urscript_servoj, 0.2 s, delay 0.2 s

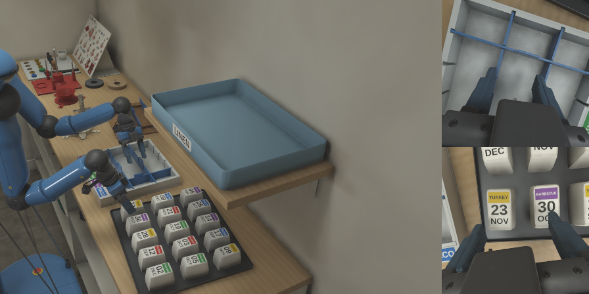R joints 30 -7 135 12 -107 -24, 397 -350 109, 39 0 -92, -1 -100 0, 94. L joints -27 25 91 19 -99 -51, 535 -99 105, 9 -40 -91, -99 -12 -4, 55. Torso joints 712. Base. Camera 21 -1544 1141, 45 71 -54, 86 -51 6
servoj([0.5265, -0.1231, 2.3504, 0.2060, -1.8713, -0.4239]) # right
rq_move(0) # right
servoj([-0.4753, 0.4410, 1.5806, 0.3284, -1.7352, -0.8844]) # left
rq_move(105) # left
set_torso([0.712])
set_base([0.000, 0.000, 0.0000])

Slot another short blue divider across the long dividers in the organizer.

servoj([-0.2915, 0.3650, 1.6963, 0.3175, -1.7528, -0.7924]) # left
set_base([0.000, 0.000, -0.0001])
